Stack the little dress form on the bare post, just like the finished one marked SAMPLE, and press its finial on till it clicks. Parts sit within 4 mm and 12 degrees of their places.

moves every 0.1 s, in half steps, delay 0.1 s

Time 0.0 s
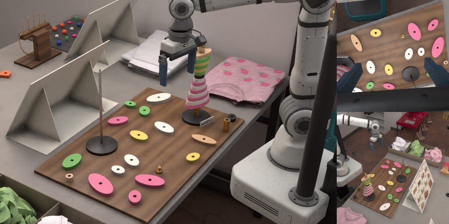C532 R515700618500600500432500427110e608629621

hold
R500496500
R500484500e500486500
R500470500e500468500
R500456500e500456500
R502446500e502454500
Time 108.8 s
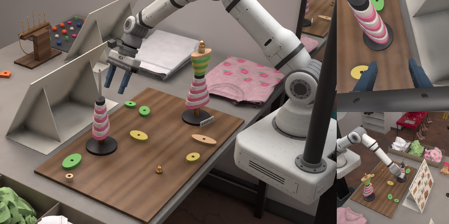C532 R463746677467587462425500566055e545637662

R524538570500558500500
R525538568502558500500
R525540568502558500500
R525540568500558500500
R526540570500558502500
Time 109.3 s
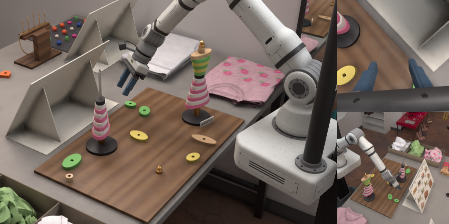C532 R469757696452587486472500596055e549637668

R525540568500556500500
R525542562500552500500
R520540552502544500500
R514536535502530500500
R506528517502516500500
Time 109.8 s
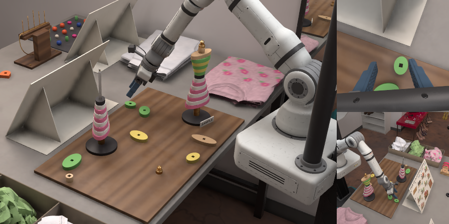C532 R475767711450587506513500599055e549641672

R501516508
R500506502500502500500
hold
hold
hold
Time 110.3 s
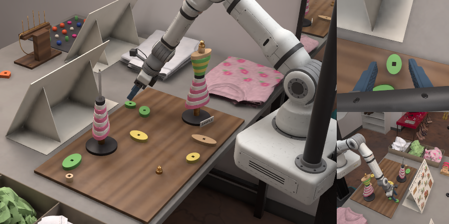C532 R476771713451587510521500598055e547643673

hold
R494510503500492500500
R488526503500486500500
R489544505500488500500
R492550503500492500500
R498538500
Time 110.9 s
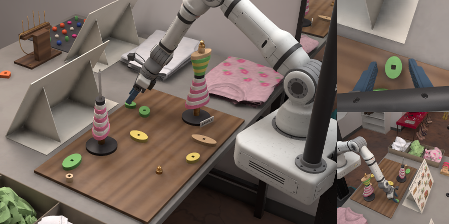C532 R474777714451587507514500599055e546648676

R500522500500498502460
R500510500500500502460
R500506500500500500460
R500502500500500500460
R500500500500500500460
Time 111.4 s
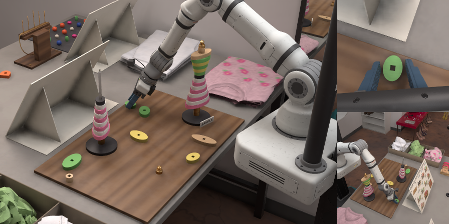C532 R474782714450587506512500599039e544653678

R500500500500500500466
hold
hold
hold
R502484498
R500464496500496500500
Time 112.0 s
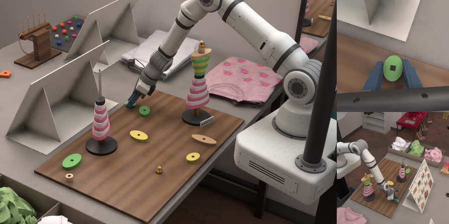C532 R474782714450586506512500599034e544653678

R496436482500484500500
R492418465500468500500
R487414451500456500500
R486424443500448500500
R483432439500444498500
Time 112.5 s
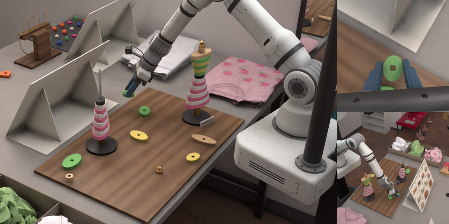C532 R472764706450586495489500599034e548643673

R483432439500444498500
R483430437500444500500
R485428437500444500500
R483426439500444500500
R483426437498446500500
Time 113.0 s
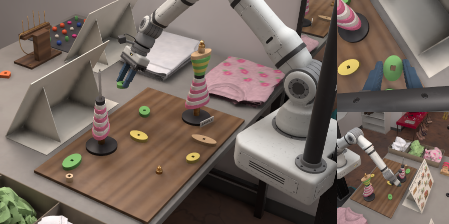C532 R468747691459587472443499582034e550635667

R483424437498446500500
R483424435500444500500
R483426437500444498500
R485426437500444498500
R485426439500446500500
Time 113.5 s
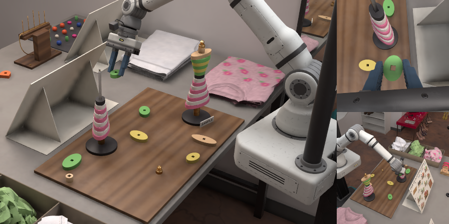C532 R463727675477587456411500545034e548632660

R485426437500446500500
R485426437498444500500
R483428439498446498500
R484434443500450498500
R486444449500458500500
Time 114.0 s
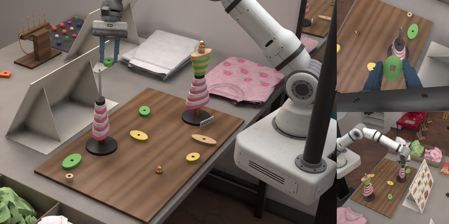C532 R459709659501587450400500499034e543634653

R492460463500470500500
R496474478498480500500
R497486490
hold
hold
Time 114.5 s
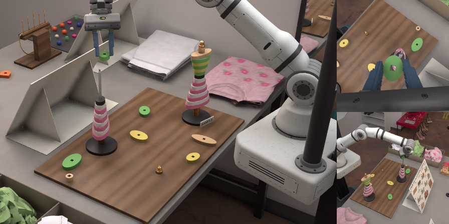C532 R457701653511587451402500478034e538638649

hold
R496504484
R491506471500502500500
R488508461
R488510465500502500500
R491512473
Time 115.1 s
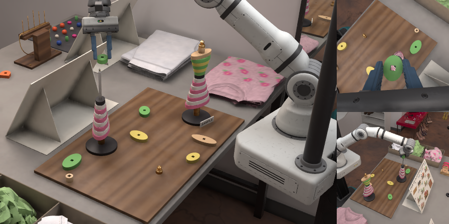C532 R456702648510586451402500479034e537638647

R494514481500502500500
R497516490
R500518498
R500520500
R500522500
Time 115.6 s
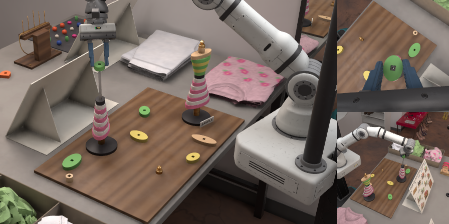C532 R454706643510586451402500480034e536638645

R500526500
R500532500
R500546500
R500560500
R500578500
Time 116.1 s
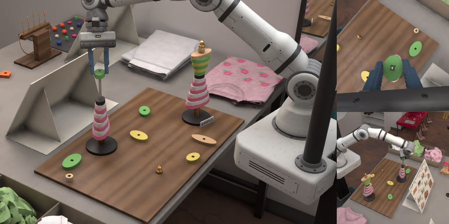C532 R454714643510586451402500480034e535640645

R500586502
R500572500
R500546500
R500522500
R500514500
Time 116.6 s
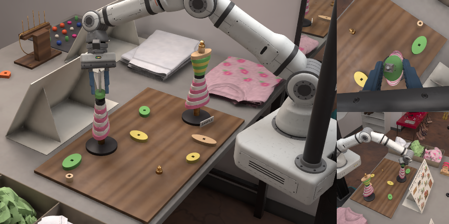C532 R454732643510586451402500480034e532646647

R500508500
R500504500500500500521
hold
hold
hold
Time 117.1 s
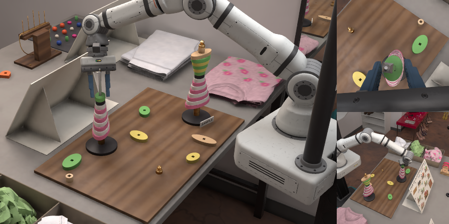C532 R454734644510586451402500480044e531647647

hold
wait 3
R498492514
R499484532500498500500
R516474559500484500500
R540472572500470500500
